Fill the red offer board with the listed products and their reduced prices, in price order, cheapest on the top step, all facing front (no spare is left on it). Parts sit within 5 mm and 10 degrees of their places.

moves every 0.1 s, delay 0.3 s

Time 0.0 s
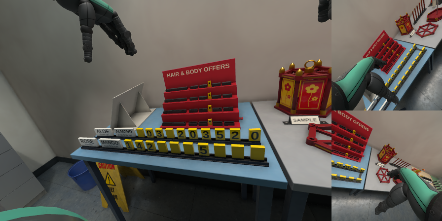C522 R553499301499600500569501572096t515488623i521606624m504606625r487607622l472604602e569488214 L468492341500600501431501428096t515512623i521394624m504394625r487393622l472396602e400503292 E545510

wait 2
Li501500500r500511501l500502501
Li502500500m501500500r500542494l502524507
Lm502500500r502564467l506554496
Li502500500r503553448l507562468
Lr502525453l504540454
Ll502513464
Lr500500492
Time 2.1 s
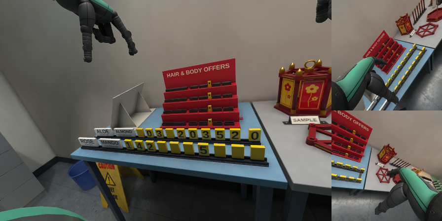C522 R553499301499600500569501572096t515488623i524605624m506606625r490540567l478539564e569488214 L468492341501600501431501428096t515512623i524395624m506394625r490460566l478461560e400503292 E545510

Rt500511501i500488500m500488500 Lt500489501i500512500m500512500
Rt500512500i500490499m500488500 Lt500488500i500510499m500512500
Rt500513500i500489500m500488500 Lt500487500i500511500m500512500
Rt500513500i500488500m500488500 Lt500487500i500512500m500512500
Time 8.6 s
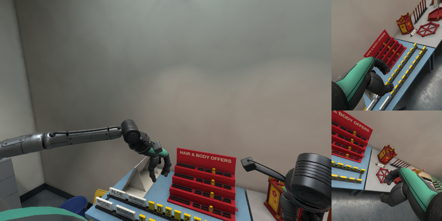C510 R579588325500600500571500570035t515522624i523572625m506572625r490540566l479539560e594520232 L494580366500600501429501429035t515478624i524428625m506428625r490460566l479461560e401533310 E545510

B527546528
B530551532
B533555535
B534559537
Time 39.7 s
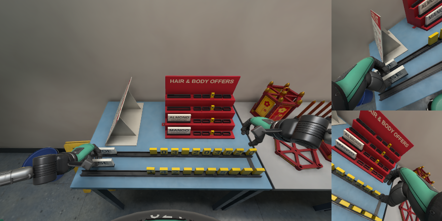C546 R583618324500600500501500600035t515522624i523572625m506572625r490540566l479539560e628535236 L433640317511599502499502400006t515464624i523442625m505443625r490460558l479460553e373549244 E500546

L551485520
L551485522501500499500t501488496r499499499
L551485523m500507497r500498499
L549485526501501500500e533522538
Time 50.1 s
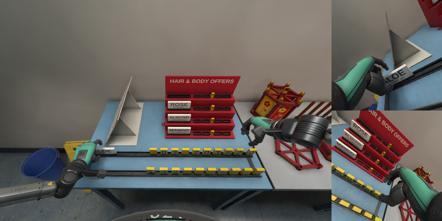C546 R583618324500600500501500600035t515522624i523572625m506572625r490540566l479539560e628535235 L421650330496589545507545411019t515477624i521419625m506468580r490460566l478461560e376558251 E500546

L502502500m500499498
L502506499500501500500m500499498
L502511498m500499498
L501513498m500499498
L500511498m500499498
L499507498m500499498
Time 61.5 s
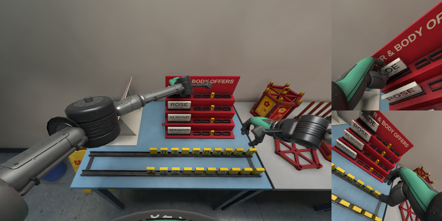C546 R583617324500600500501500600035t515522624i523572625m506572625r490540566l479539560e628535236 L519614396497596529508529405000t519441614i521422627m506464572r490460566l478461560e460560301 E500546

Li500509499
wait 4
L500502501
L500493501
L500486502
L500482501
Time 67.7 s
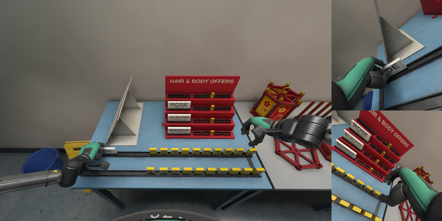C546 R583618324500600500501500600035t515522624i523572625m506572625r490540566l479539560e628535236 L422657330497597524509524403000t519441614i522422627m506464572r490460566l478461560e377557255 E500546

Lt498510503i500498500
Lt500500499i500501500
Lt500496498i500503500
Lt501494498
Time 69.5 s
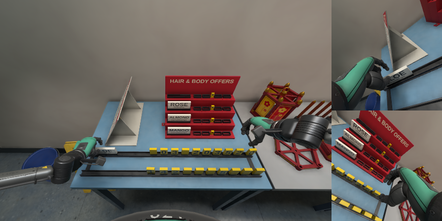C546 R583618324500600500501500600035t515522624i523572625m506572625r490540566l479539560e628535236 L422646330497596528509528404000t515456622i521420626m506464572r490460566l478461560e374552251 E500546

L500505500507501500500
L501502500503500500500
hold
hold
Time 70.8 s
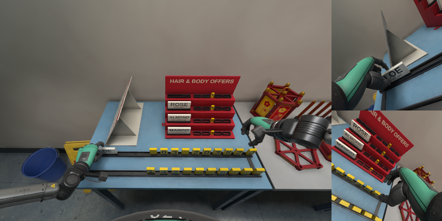C546 R583618324500600500501500600035t515522624i523572625m506572625r490540566l479539560e628535235 L422653330497589546505546411005t514461624i521418626m506464572r490460566l478461560e377560253 E500546

hold
hold
Lt502489497i500507500
L500500500t504483493i501505500
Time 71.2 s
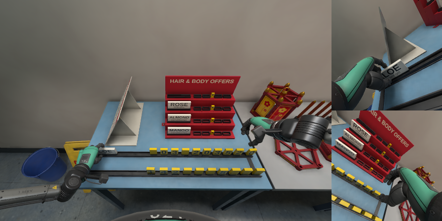C546 R583618324500600500501500600035t515522624i523572625m506572625r490540566l479539560e628535235 L422655329497589546505546411005t514461624i521418626m506464572r490460566l478461560e378560254 E500546

Lt504483493i501505500
Lt503485492i500505500
Lt502488492
Lt503485490
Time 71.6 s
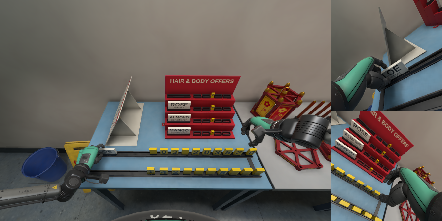C546 R583618324500600500501500600035t515522624i523572625m506572625r490540566l479539560e628535235 L422655329497589546505546411000t516453622i521423626m506464572r490460566l478461560e378560253 E500546

Lt503485490i500504500
Lt503485489
hold
Lt502488491
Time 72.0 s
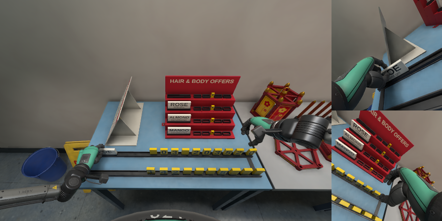C546 R583618324500600500501500600035t515522624i523572625m506572625r490540566l479539560e628535235 L422655329497589546505546411000t518444616i522423626m506464572r490460566l478461560e378560253 E500546

Lt501490493i499507500
hold
hold
L500498500
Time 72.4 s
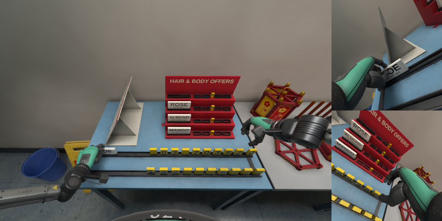C546 R583618324500600500501500600035t515522624i523572625m506572625r490540566l479539560e628535235 L422655329497589546505546411000t519440614i522421626m506464572r490460566l478461560e378560253 E500546

L500495499
L500488499
L503480500
L516473504
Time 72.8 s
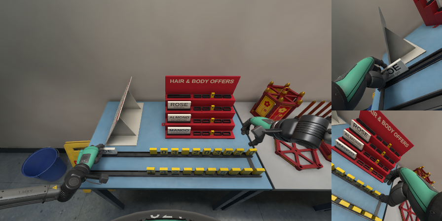C546 R583618324500600500501500600035t515522624i523572625m506572625r490540566l479539560e628535235 L422655329497589546505546411000t519441614i522421627m506464572r490460566l478461560e378560253 E500546

L532470507
L544472509499500500500
L549476510
L551478510499500499500e514513525
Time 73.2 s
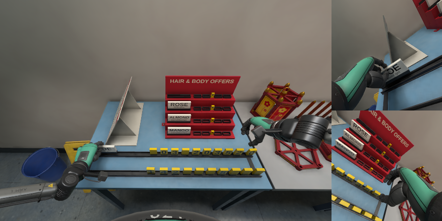C546 R583618324500600500501500600035t515522624i523572625m506572625r490540566l479539560e628535235 L427646330497589546505546411000t519441614i522421627m506464572r490460566l478461560e377557253 E500546

L551477510499500499500e517513529
L551478510499500500500
L551478511499500500500
L550478513499500500500
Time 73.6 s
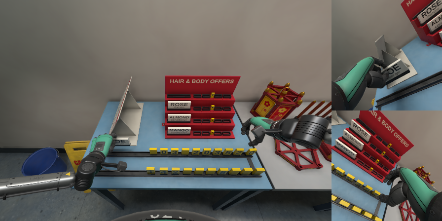C546 R583618324500600500501500600035t515522624i523572625m506572625r490540566l479539560e628535235 L444637333497590544506545411000t519441614i522421627m506464572r490460566l478461560e380561259 E500546

L549478515e531513532
L548479518499500500500e535510534
L548479521e537508532
L546480525499500499500e539506530
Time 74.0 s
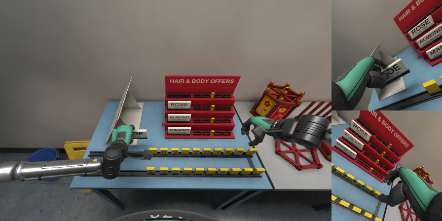C546 R583617324500600500501500600035t515522624i523572625m506572625r490540566l479539560e628535235 L467627338497590543506543410000t519441614i522421627m506464572r490460566l478461560e393568274 E500546

L544480529e540503528
L541482532499500500500e540501525
L539483535e540498523
L535483539e539494521
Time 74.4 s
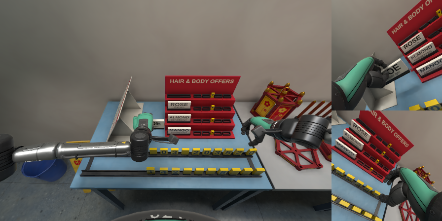C546 R583618324500600500501500600035t515522624i523572625m506572625r490540566l479539560e628535235 L487618347498591541506541409000t519440614i522421627m506464572r490460566l478461560e409571287 E500546

L532485542500500499500e538493518
L530486545e539491516
L529487546500500499500e541489514
L526489547e542489512
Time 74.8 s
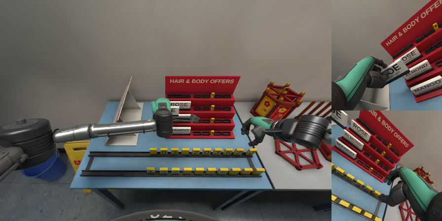C546 R583618324500600500501500600035t515522624i523572625m506572625r490540566l479539560e628535235 L501612359497592540506540409000t519440614i522421627m506464572r490460566l478461560e421570294 E500546

L523493548e543489508
L515502544e539491505
L508507537
L501507523
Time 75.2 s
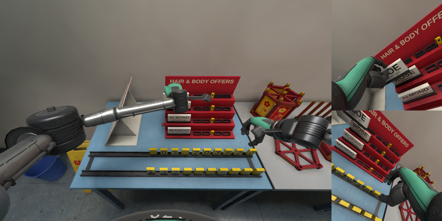C546 R583618324500600500501500600035t515522624i523572625m506572625r490540566l479539560e628535235 L515607381497592538507539408000t519440614i522421627m506464572r490460566l478461560e443565301 E500546

L499503511
hold
hold
hold
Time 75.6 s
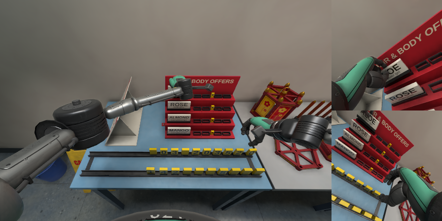C546 R583618324500600500501500600035t515522624i523572625m506572625r490540566l479539560e627535235 L519609393497592538507538408000t519440614i522421627m506464572r490460566l478461560e452563301 E500546

hold
hold
hold
L499500499
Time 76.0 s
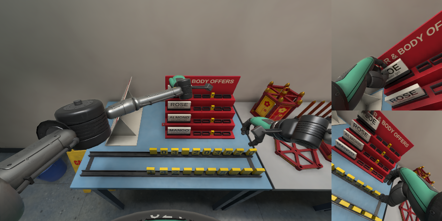C546 R583618324500600500501500600035t515522624i523572625m506572625r490540566l479539560e628535235 L519609394498592539507539408000t519440614i522421627m506464572r490460566l478461560e453563301 E500546

L498500499
hold
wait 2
L500500503
L500501506e506494502
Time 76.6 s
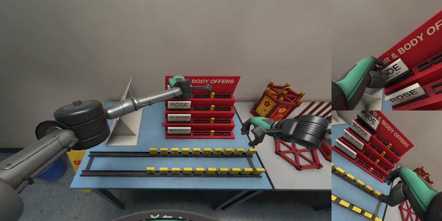C546 R583618324500600500501500600035t515522624i523572625m506572625r490540566l479539560e628535235 L518610394498592539507539408000t519440614i522421627m506464572r490460566l478461560e452563301 E500546

L500502505e506493503
L500504502e504496502
L500507500
L500509500
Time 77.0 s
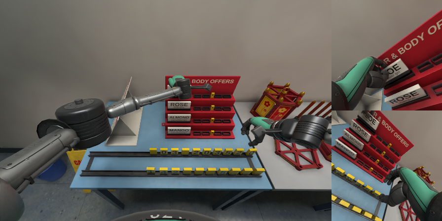C546 R583618324500600500501500600035t515522624i523572625m506572625r490540566l479539560e628535235 L518610395497592539507539408000t519440614i522421627m506464572r490460566l478461560e454561301 E500546

L500510499501500500500
L500510498503501500500
L499508498503501501500
L498506499502500501500
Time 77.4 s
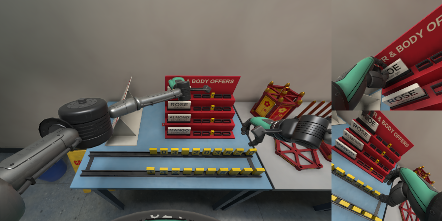C546 R583618324500600500501500600035t515522624i523572625m506572625r490540566l479539560e628535235 L519614395498592540506540408000t519440614i522421627m506464572r490460566l478461560e455562301 E500546

hold
L499502500
L499502500
hold
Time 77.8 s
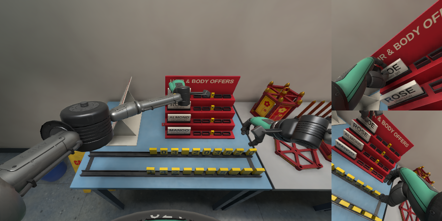C546 R583618324500600500501500600035t515522624i523572625m506572625r490540566l479539560e628535235 L519616395497590543506543410000t519440614i522420627m506464572r490460566l478461560e455564300 E500546

Lt498511506i499497499
Lt497516508i498497499
Lt497517508i497497499
Lt497515505i498497499
Lt498506502i500500499m500499500
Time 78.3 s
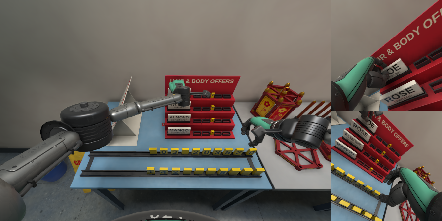C546 R583618324500600500501500600035t515522624i523572625m506572625r490540566l479539560e628535236 L519616395497590543506543410000t519443616i521419626m506464572r490460566l478461560e455564300 E500546

Li502501500
Lt499501501
hold
Lt500501501i500501500
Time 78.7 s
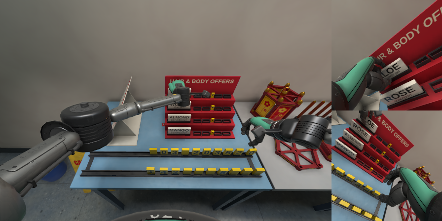C546 R583618324500600500501500600035t515522624i523572625m506572625r490540566l479539560e628535235 L519616395497590542506543410004t515460623i520417625m506464572r490460566l478461560e455564300 E500546

Lt500501501
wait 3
R496501500500495500500 L500496500
R491503501500488500500 L500491500
R484505501500478500500 L500482500
R479507501501470500500 L499476499
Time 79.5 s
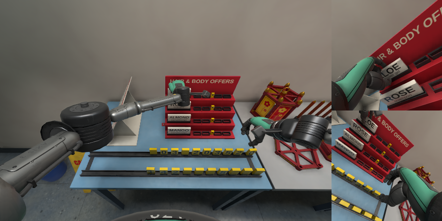C546 R583618324500600500501500600035t515522624i523572625m506572625r490540566l479539560e628535235 L519616395497590542506543410005t515461624i521418625m506463572r490460566l478461560e455564300 E500546

R476508502501466501500 L493480494
R476509502501464501500 L486489486498500500500e472496503
R476509502501464500500 L475499475497501500500e458500501
R475509502501464500500 L466503465496501500500e447503496
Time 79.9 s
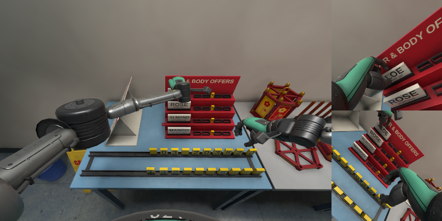C546 R577620324500600500473500596035t515522624i523572625m506572625r490540566l479539560e627537237 L518610395497590543506543410005t515461624i521418625m506463572r490460566l478461560e453562301 E500546

R474508501500464500500 L460506460495501500500e444504491
R474508501500463501500 L460505459495501500500e446502487
R475508502501463501500 L460505459495501500500e449501484
R475509502501464501500 L461506458494500500500e452500481
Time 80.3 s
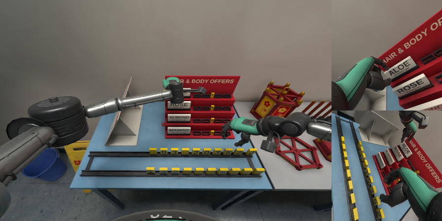C546 R565624326498600500425499566035t515522624i523572625m506572625r490540566l479539560e625546246 L507608383498592539505539408005t515461624i521418625m506463572r490460566l478461560e431562300 E500546

R476509502500464501500 L461506459494500500500e454498478
R475509502500464501500 L460505459495501500500e456495476
R475509502500464500500 L459505459495501500500
R475509502500464500500 L460505459494501500500
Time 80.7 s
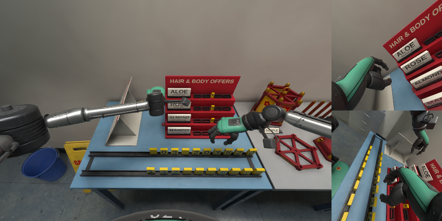C546 R554628326497600499402497519035t515522624i523572625m506572625r490540566l479539560e620556259 L491610366498594533504533406005t515461624i521418625m506463572r490460566l478461560e410562293 E500546

R475508502500464500500 L460505459494501500500
R475509502500464500500 L460505459495501500500
R475509502499464500500e460509536 L460505459495500500500
R475509502499464500500e458505534 L459505460495500500500
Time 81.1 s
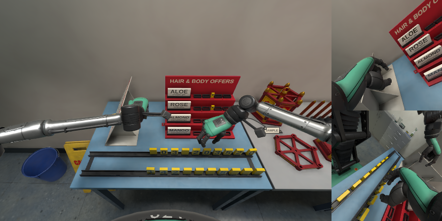C546 R545631327496600498404496474035t515522624i523572625m506572625r490540566l479539560e611563270 L476612352499596528503528404005t515461624i521418625m506463572r490460566l478461560e397560284 E500546

R475509503500464500500e455504531 L457505463495501500500
R474509502500464500500e452503528 L455506465494501499500
R474509501499465500500e450501525 L454506469494501499500
R474509502499465500500 L452505473494501500500
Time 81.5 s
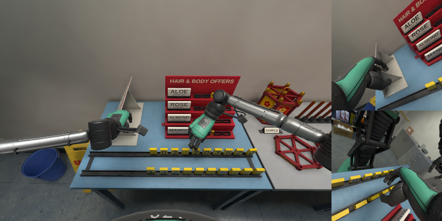C546 R535635328497600495430494429035t515522624i523572625m506572625r490540566l479539560e595567284 L459614335499598522502522402005t515461624i521418625m506463572r490460566l478461560e382555268 E500546

R475509502500464500500 L450505478494501500500
R475509502500465500500 L448506484494501500500
R478508501500469499500 L446506491494501500500
R482506501500475499500 L446506498494501500500
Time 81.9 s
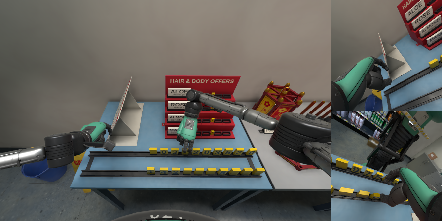C546 R523640329500600492480493402035t515522624i523572625m506572625r490540566l479539560e569568297 L438617321500599513500513401005t515461624i521418625m506463572r490460566l478461560e371540241 E500546

R490503501500485499500 L451505503494501500500
R496502500500494500500 L459504505495500500500
R500501500 L475502504
L490501501499500500500
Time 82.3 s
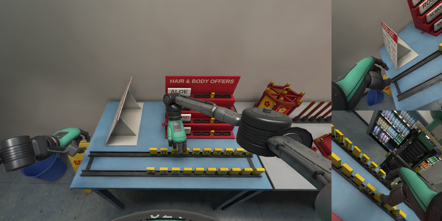C546 R515642330503600493521492403035t515522624i523572625m506572625r490540566l479539560e553568299 L415620318500600505498505400005t515461624i521418625m506463572r490460566l478461560e371532229 E500546

hold
hold
hold
R505500495500501500500t500501500m500499500
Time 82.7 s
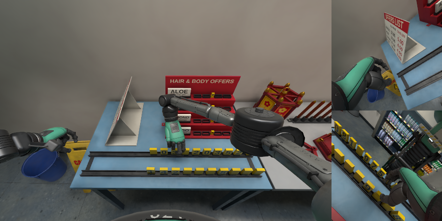C546 R514643330504600493523492403035t515522624i523572625m506572625r490540566l479539560e552568298 L406621319500600501498501400005t515461624i521418625m506463572r490460566l478461560e371530228 E500546

R511500490501503500500t501507499i500497500m500496499r500501499l500500499
R520501483502506501500t500502500i500498500m500498500r500501500l501500500
R526501476502508501500t500505499i500497499m500497499l501500500e552502491 L501499500
R530500472502509501500t501512497i499494498m500494498r500500498l500501498
